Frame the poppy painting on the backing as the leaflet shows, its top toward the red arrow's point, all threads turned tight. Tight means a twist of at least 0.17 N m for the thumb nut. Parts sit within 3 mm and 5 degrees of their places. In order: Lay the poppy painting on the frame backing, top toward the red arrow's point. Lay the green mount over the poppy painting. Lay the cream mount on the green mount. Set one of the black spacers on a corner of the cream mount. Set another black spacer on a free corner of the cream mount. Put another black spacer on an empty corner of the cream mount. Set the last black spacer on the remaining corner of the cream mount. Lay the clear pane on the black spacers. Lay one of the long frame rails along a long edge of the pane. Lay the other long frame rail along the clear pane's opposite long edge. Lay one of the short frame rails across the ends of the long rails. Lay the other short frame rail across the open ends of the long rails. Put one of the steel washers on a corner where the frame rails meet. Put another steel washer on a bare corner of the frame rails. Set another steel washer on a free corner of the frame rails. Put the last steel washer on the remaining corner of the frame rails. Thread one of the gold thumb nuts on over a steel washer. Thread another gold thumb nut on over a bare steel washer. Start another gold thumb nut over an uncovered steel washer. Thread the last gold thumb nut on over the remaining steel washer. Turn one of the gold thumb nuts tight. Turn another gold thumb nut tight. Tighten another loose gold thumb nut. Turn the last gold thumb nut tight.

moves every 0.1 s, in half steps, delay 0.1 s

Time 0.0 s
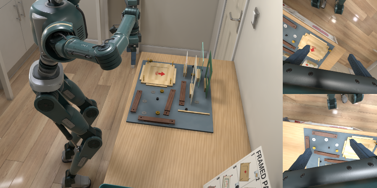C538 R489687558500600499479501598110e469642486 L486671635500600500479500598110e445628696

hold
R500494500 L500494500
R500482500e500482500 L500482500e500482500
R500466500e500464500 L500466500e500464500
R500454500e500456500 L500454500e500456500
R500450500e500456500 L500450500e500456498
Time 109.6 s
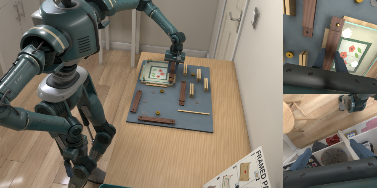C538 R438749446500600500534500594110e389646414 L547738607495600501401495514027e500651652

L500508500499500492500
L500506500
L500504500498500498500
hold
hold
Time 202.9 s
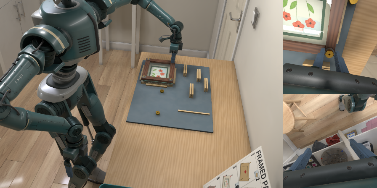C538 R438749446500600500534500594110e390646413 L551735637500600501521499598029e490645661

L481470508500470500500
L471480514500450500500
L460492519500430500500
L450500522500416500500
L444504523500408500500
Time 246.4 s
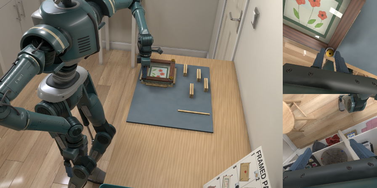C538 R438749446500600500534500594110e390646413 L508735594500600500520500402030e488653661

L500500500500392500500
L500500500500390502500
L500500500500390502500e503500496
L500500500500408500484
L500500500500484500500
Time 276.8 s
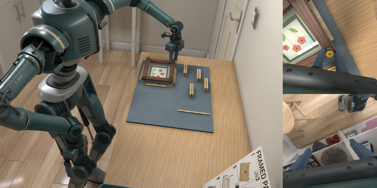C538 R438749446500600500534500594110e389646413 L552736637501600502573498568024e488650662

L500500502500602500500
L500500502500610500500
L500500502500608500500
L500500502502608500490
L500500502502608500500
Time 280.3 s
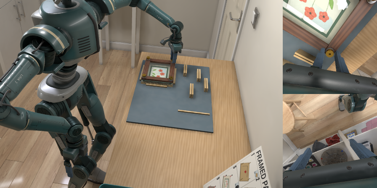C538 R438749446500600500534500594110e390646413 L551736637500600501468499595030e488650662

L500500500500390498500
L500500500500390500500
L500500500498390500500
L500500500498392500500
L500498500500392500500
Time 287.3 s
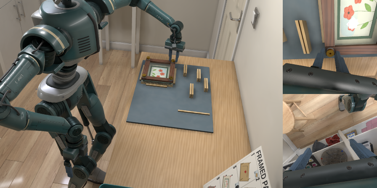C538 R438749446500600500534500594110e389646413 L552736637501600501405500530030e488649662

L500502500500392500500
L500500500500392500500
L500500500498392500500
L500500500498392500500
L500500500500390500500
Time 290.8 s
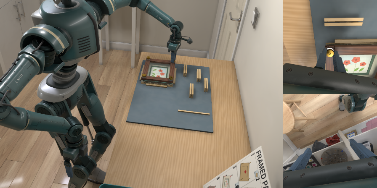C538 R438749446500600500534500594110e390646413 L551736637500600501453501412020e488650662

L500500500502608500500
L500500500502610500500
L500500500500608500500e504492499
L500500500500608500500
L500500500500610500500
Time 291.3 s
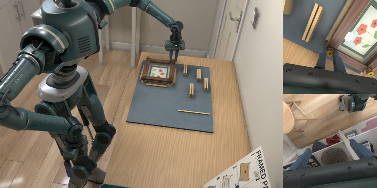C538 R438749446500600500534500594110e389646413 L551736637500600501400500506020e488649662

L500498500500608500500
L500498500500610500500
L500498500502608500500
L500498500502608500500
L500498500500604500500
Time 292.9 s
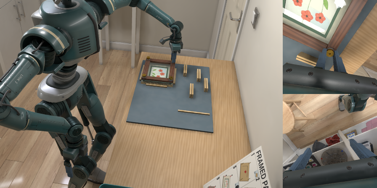C538 R438749446500600500534500594110e390646413 L551736637500600501492499600020e488650662

L500500500500522500500
L500500500500514500500
L500500500500512500500
L500500500500512500500
L500500500500512500500
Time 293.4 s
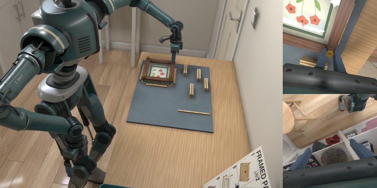C538 R438749446500600500534500594110e390646413 L551736637500600501508499600020e488650662

L500500500500512500500
L500500500500512500500
L500500500500512500500
L498500500500512500500
L498500500500512500500
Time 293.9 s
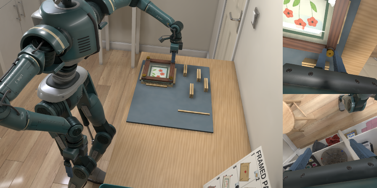C538 R438749446500600500534500594110e390646413 L551736637500600501517499599020e488650662

L500500500500512500500
L500500500500510500500
hold
L500500500500504500500
hold
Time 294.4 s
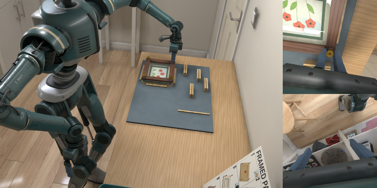C538 R438749446500600500534500594110e390646413 L551736637501600501524499597020e488650662

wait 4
L500502500
hold
hold
L500502500500502500510
L500502500500502500509
hold
hold
L498492500500494500504
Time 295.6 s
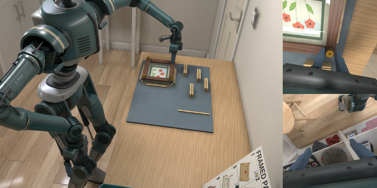C538 R438749446500600500534500594110e390646413 L551736637500600501525499597029e488650662

L496482501500486500500
L492478501500468500500
L486484502500444500500
L480490503500424500500
L476494505500410500500
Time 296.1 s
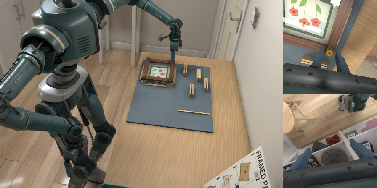C538 R438749446500600500534500594110e389646413 L549732637501600501499499600033e486648663

L474496503500404500500
L472496504498400502500
L474496503498400502500
L474498505500398500500
L474498503500398500500
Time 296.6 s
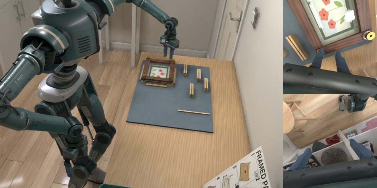C538 R438749446500600500534500594110e390646413 L542731638500600501421499561033e481645666

L472496504500400500500
L474496503500400500500
L474496503500400500500
L474496503498400500500
L474496503498400500500
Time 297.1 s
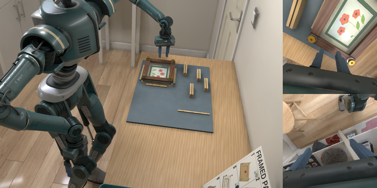C538 R438749446500600500534500594110e389646413 L535730639500600501404501471033e476641669

L474496505500398500500
L474496505500398502500e481492508
L474496503500402502500e479494509
L472498504500400500500e479492507
L474498505500398500500
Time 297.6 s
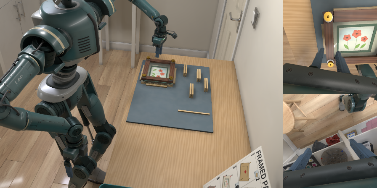C538 R438749446500600500534500594110e389647414 L528729640500600501468501405033e470638670

L474496503500400500500
L474496503500402500500
L474496505500400500500
L474496505500398502500
L474496503498400502500e476492505
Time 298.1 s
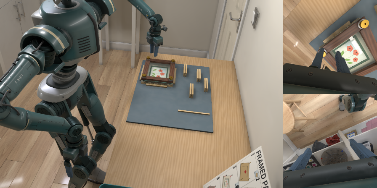C538 R438749446500600500534500594110e390646413 L521728641501600501559500420033e464634672

L474498503500404500500
L476498503500410500500
L482506502500430500500
L490516501500460500500
L496520501500482502500
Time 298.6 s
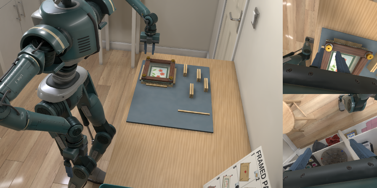C538 R438749446500600500534500594110e390646413 L514728642501600501600499491033e460632672

L498518500
L500512500
L500504500
hold
hold
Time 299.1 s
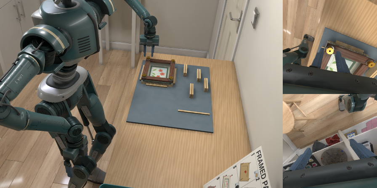C538 R438749446500600500534500594110e390646413 L514731642500600501600500499033e461633672

L500510500500500498500
L500518500
L500520500
L500516502
L502510502
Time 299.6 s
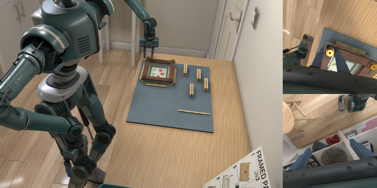C538 R438749446500600500534500594110e390646413 L514735642501600501600499499033e463634672

L500506500
hold
hold
hold
L502500500500542500480
L502500500500586500500
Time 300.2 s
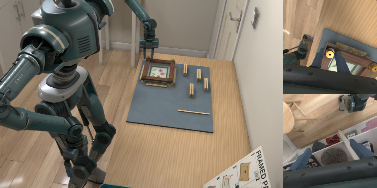C538 R438749446500600500534500594110e390646413 L514736642501600501600499499033e464634672

L500500500500602500500
L500500500500602498500e498500500
L500500500502602498500
L500500500502602500500
L500500500500604500490
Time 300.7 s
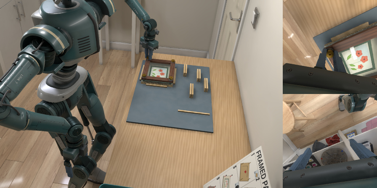C538 R438749446500600500534500594110e390646413 L514736642501600501553500415020e464634672

L500500500500602500500
L500500500500602500500e494502503
L500500500500604500500
L500500500500602500500
L500500502502602498500
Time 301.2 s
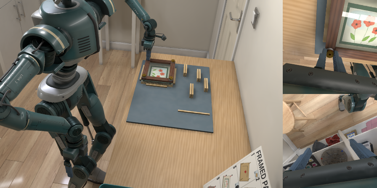C538 R438749446500600500534500594110e390646413 L514736642500600501468501405020e464634672

L500500502502602498500
L500500502502602500500
L500500502502602500500
L500500502502602500500
L500500502502604500500
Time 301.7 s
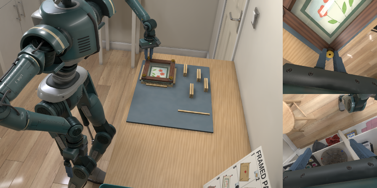C538 R438749446500600500534500594110e390646413 L514736642501600501404501473020e465633672

L500500502500604500500e494502503
L500500502500604500500
L500500502502602498500
L500500502502604498500
L500500502500602500500
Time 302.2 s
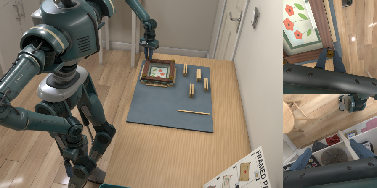C538 R438749446500600500534500594110e390646413 L514736642501600501425500566020e465633672

L502500502500602500500
L502500502502602500500
L502500502502604498500
L502500502502588498510
L502498500500514500500
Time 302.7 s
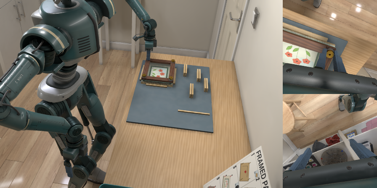C538 R438749446500600500534500594110e390646413 L514736642500600501512499599020e465632671

L500500500500434500500e492506503
L500500500500398500500
L500500500500392500500
L500500500500392500500
L500500498498392500500
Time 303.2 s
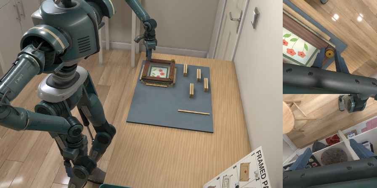C538 R438749446500600500534500594110e389646413 L514736642501600501464499593030e465633672

L500500498498392500500
L500500500500392500500
L500500500500390500500
L500500500498390500500e498506500
L500500500498390500500
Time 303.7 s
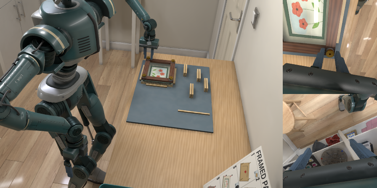C538 R438749446500600500534500594110e389646413 L514736642501600501401501516030e465633671

L500500500500390500500
L498500500500392502500
L500500500500394500500
L500500500500392500500e498508500
L500500500498392500500
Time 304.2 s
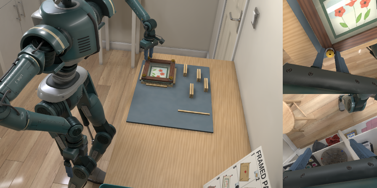C538 R438749446500600500534500594110e390646413 L514736642501600501436501423030e465633672

L502500500498392500500
L500500500500390500500
L500500500500392500500
L500500500500390500500
L500500500500390500500
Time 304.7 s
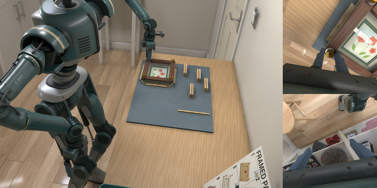C538 R438749446500600500534500594110e389646414 L514736642501600501534500406030e464634672

L500500500500392500500e494506503
L500500500498390500500
L500500500498392500500
L498500500500392502500
L500500500500406500484
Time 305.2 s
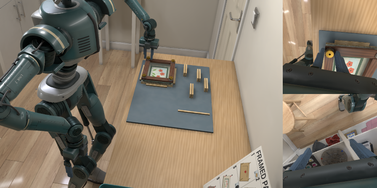C538 R438749446500600500534500594110e390646413 L514736642501600501598499481030e463634672

L500500500500484500500
L500500500500566500500
L500500500500602500500
L500500500500608500500e500502500
L500500500502608500500
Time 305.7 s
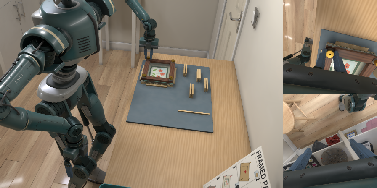C538 R438749446500600500534500594110e390646413 L514736642501600501597500475021e464634672

L500500500502610500490
L500500500500610500500
L500500500500610500500
L500500500500608500500
L500500500500608500500e494502503
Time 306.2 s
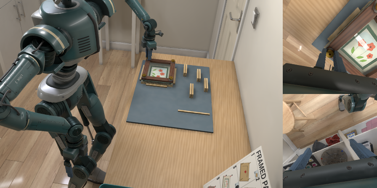C538 R438749446500600500534500594110e390646413 L514736642500600501528501404021e464633672

L498500500500608500500
L498500500502608498500
L500500502502610498500
L500500502500610500500
L500500502502610500500
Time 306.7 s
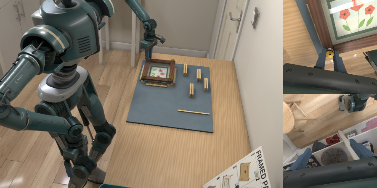C538 R438749446500600500534500594110e389646413 L514736642501600501432501427021e464633672

L500500502502610500500
L500500502502608500500
L500500502502610500500e500504500
L500500502502610500500
L500500502500608500500
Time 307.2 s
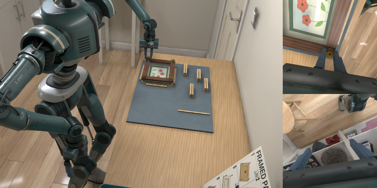C538 R438749446500600500534500594110e389646413 L514736642500600501403500522021e465633672

L500500502500608500500
L502500502500610498500
L502500502500610498500
L502500502502608498500
L502500502502608498500e498504500
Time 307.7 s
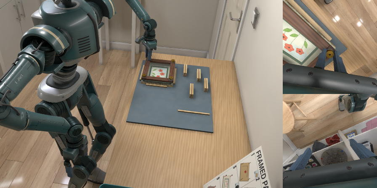C538 R438749446500600500534500594110e389646413 L514736642500600500470500595021e465632671

L502498502500600498500
L502498500500564500500
hold
hold
hold
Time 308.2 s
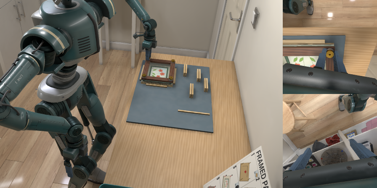C538 R438749446500600500534500594110e389647414 L514736642500600501538499593021e465632671

L502498500500454500510
L502498500500408500509
L500500500500394500500
L498502500500392500500
L498500500500392500500
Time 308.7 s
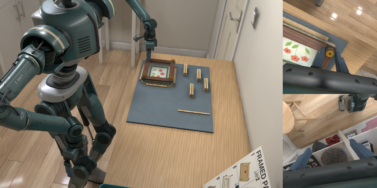C538 R438749446500600500534500594110e389646414 L514736642501600501484499599030e465632671

L498500500500392500500e492508503
L500500500498392500500
L502500500498392500500
L500500500500392500500
L500500498500390500500
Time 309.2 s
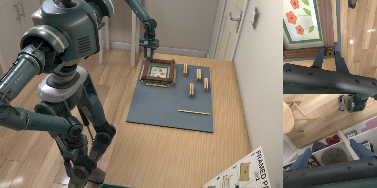C538 R438749446500600500534500594110e389646414 L514736642501600501407500537030e464633672

L498500500498392500500
L500500500498392500500
L500500500500390500500
L500500500500392500500
L500500500498392500500
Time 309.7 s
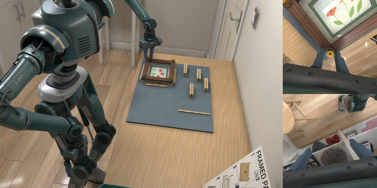C538 R438749446500600500534500594110e389646414 L514736642501600501421501439030e464633672

L500500500498392500500e498506500
L500500500500392502500
L500500500500392500500
L500500500500392500500
L500500500500392500500
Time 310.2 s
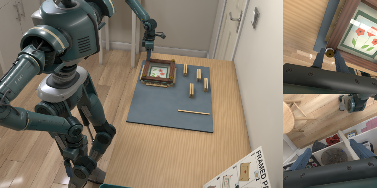C538 R438749446500600500534500594110e389646414 L514736642501600501512501401030e464634672

L500500500498392500500e498506500
L500500500498392500500
L500500500500392500500
L500500500500392500500
L500500500500392500500
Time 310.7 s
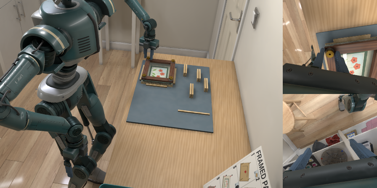C538 R438749446500600500534500594110e389646414 L514736642501600501592500460030e464634672

L500500500498392500500e498506500
L500500500498390500500
L500500500500406502484
L500500500500484502500
L500500500500566500500
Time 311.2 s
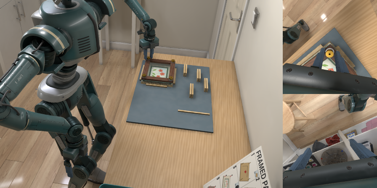C538 R438749446500600500534500594110e389646414 L514736642501600501584499554026e463635672

L500500502500602498500
L500500502500608500500e500504500
L500500502502610500500
L500500500502608498490
L500500500502608498500
